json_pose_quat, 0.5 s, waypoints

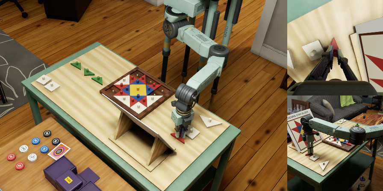R 687 418 868, 0 0 -100, 93 -37 0, 10. Base. Camera 1541 945 2038, -54 -48 -69, -68 73 3
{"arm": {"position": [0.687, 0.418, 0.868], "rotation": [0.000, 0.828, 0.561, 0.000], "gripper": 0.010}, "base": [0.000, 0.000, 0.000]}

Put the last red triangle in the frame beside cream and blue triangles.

{"arm": {"position": [0.661, 0.363, 0.936], "rotation": [0.000, 0.780, 0.626, -0.001], "gripper": 0.007}}
